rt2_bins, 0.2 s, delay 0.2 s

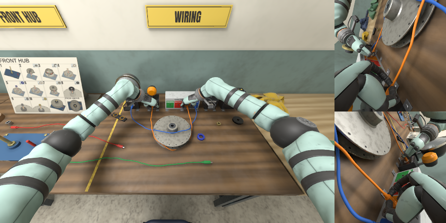R 678 -114 28, 29 -3 -96, 11 99 0, 0, tips 12 30 89, 16 47 92, 5 38 53. L 671 83 29, 37 -1 -93, 4 100 0, 0, tips 16 -32 90, 16 -44 92, 6 -37 53. Base. Head 0 31. Camera 199 -1 467, 72 0 -70, 0 -100 0

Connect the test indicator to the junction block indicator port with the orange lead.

0 128 128 128 128 128 128 255 128 128 128 128 128 128 128 128 128 128 128 128 128 128 128 255 128 128 128 128 128 128 128 128 128 128 128 128 128 128
